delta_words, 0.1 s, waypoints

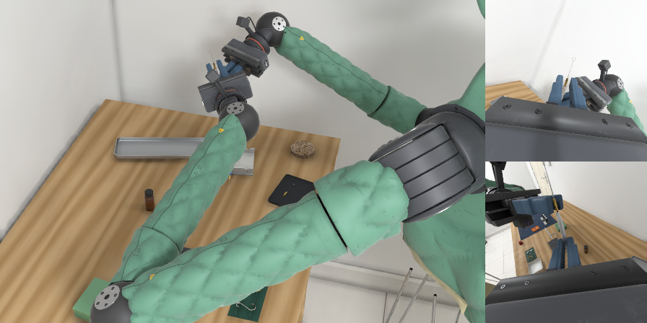R -27 924 1445, -61 33 -72, -77 -1 64, 7. L -41 862 1414, -27 -6 96, 93 -26 25, 14. Camera 2053, 2 63 78, 100 -3 0

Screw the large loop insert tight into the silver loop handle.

R near 1 close 7 L left 1 away 1 tipnear 11 cw 3 tipright 3
